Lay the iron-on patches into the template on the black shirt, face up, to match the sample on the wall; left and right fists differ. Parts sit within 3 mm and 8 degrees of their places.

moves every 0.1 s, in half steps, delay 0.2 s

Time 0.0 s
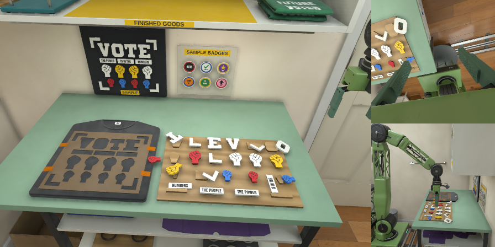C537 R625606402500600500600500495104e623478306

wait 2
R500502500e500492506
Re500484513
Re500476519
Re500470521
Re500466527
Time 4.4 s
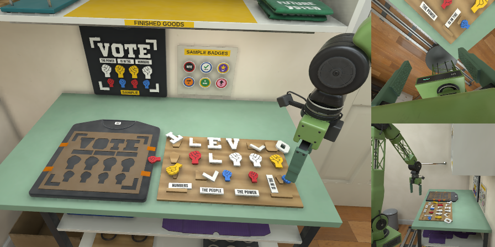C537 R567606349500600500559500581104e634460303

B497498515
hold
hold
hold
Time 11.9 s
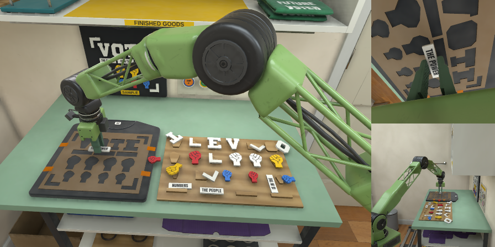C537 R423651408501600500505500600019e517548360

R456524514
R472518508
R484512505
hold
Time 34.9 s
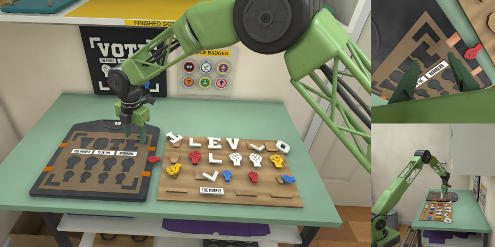C537 R462649422499600500591501460059e542522367

R577500522498434499500
R577504522498434499500
R575508521501432498500
R567512519503432499500
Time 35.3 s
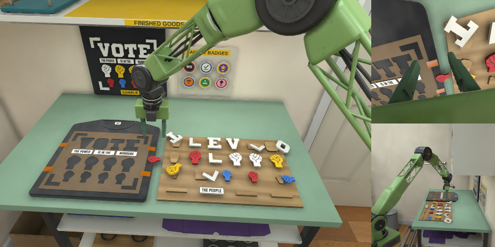C537 R478649427499600499600501508059e551516370

R560518517500434500500
R544520514500440500500
R532518510500448500500
R520512504501462498500
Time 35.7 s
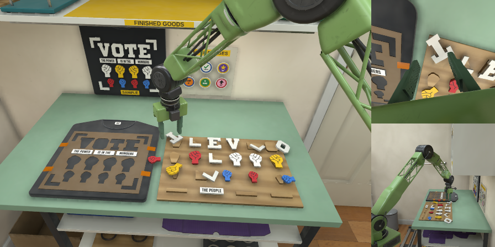C537 R491652431499600500584500554059e557513373

R511508504501476498500
R503504503500488500500
hold
R500500500
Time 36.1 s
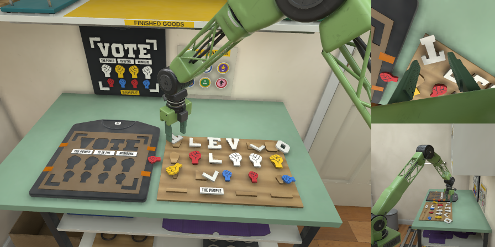C537 R494654431500600500572500570059e558513374

hold
hold
R500506500
R500514500
R500516500
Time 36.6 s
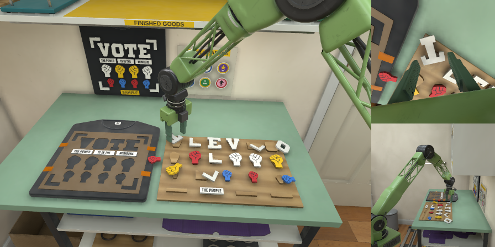C537 R494654431500600500572500570059e558513375

R500514500
R500512500
R500510500
hold
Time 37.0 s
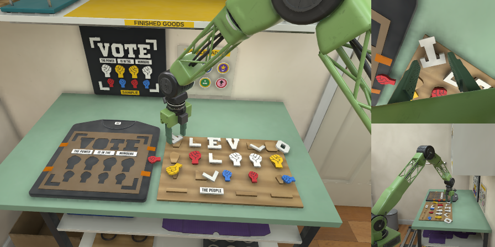C537 R494657431500600500572500570059e557515376

hold
R500500500500500500490
hold
hold
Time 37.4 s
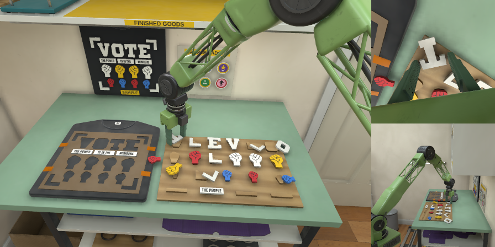C537 R494658431500600500572500570056e557515376

hold
R500494500
R500484500
R496476499500500500497
R492474500500500500496
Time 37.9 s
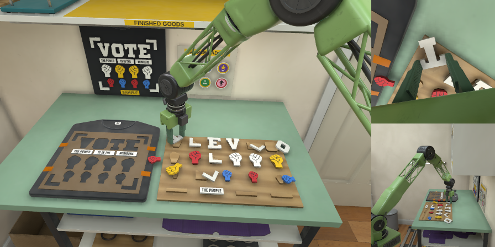C537 R494657431500600500572500570050e557514375

R490480499500500500490
R494490500500500500510
R498498499
hold
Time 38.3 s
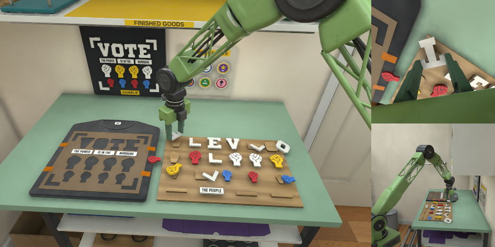C537 R492653431500600500572500570046e558513374

R501500498500500500494
R500500500
hold
hold
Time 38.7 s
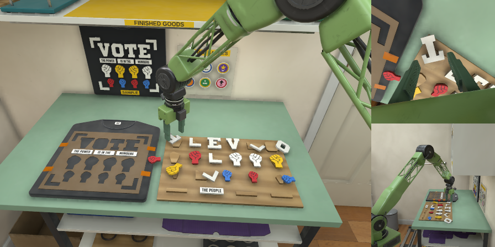C537 R492653431500600500572500570055e558513374

hold
R500500500500500500509
hold
hold
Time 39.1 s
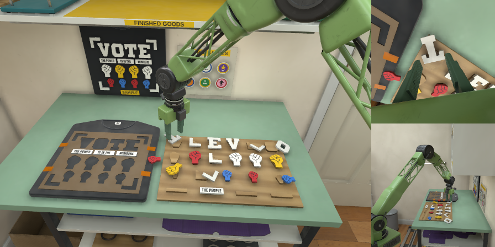C537 R492653431500600500572500570049e558513374

hold
R500506500
R500514500
R500522500
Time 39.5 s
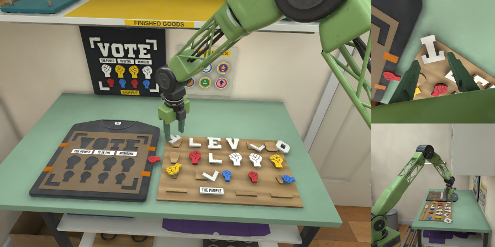C537 R492653431500600500572500570058e558513374

R500522500
R500518500
R500512500
R500508500
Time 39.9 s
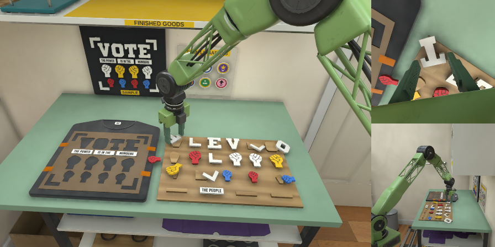C537 R492657431500600500572500570058e556515375

hold
hold
R500500500500500500491
hold
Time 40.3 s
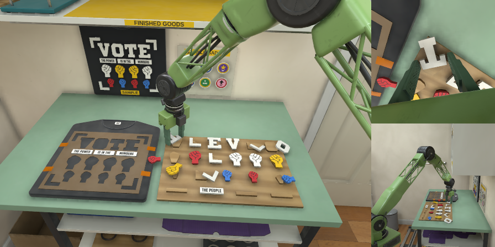C537 R492658431500600500572500570058e556516376

hold
hold
R500498500
R500488500
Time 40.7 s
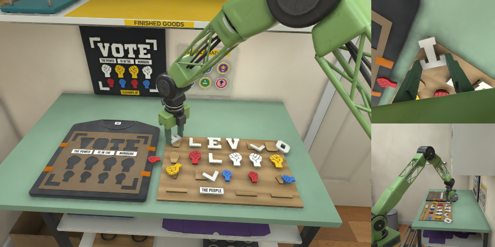C537 R492658431500600500572500570049e556516376

R500478500
R494474500
R489476501
R492486500
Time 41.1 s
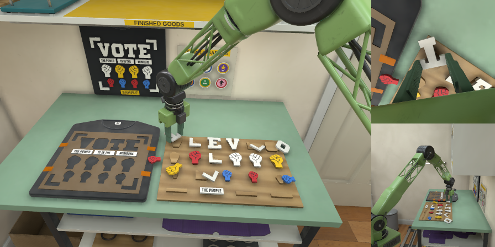C537 R492655431500600500572500570049e557514374

hold
hold
R494496500500486500500
R485492500500470500500
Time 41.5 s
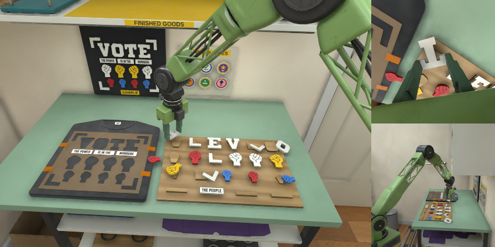C537 R491653431500600500572500570049e557514374

R473492498500452500500
R463492497500442500500
R453494496500436500500
R444494497500436500500
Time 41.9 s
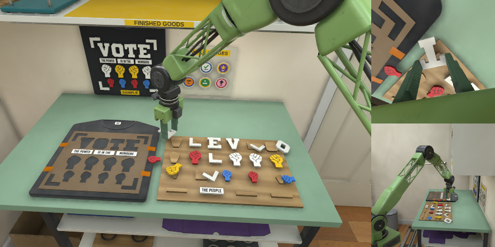C537 R485651431500600500546500589049e554515373

R440496496500436500500
R439498495500436500500
R440500496500436500500
R440502496500436500500
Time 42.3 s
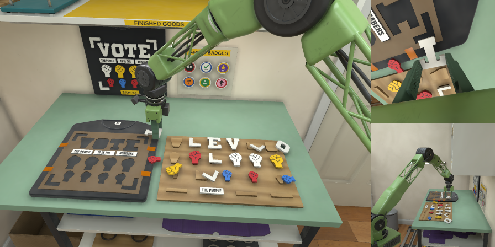C537 R475650430500600500505500600049e550519372

R440500496500434500500
R439500495501434503500
R440502496499436502500
R440498496500436500500
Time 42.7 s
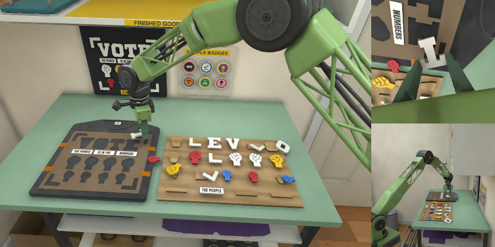C537 R460650429500600500453500588049e540527371

R439506495500436500500
R440508496500436500500
R449512497500436500500
R455516496501436503500
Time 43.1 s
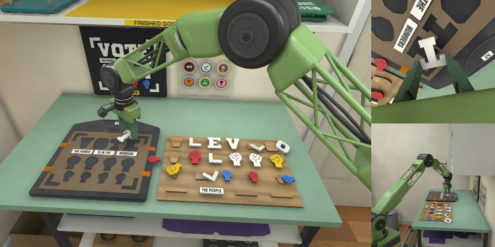C537 R447651428501600500417501556049e533536371

R465518498501442503500
R475518499500450500500
R485516500500464500500
R492510500500476500500
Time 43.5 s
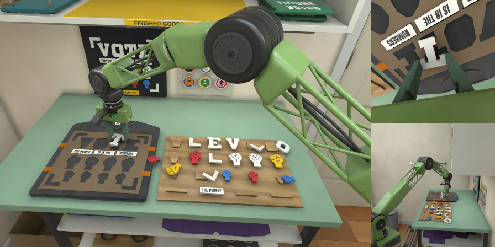C537 R440654428500600500402500521049e529541371

hold
hold
hold
hold
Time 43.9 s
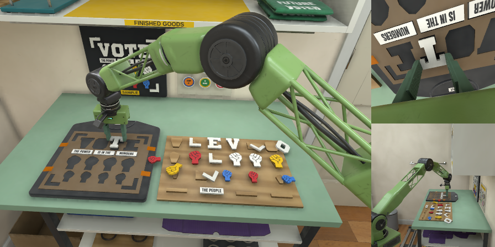C537 R438656427500600500400500506049e527544371

R500504500
R499508502500498500500
R497512501
R500510500
R501508498
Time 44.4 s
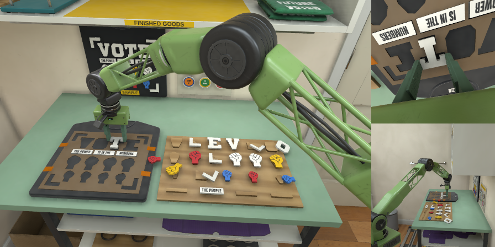C537 R438657428500600500400500505049e527544371

hold
R500504500
hold
hold
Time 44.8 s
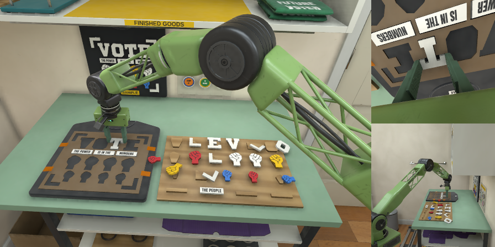C537 R438658428500600500400500505049e526545371

R500500500500500500504
hold
hold
R500500500
hold
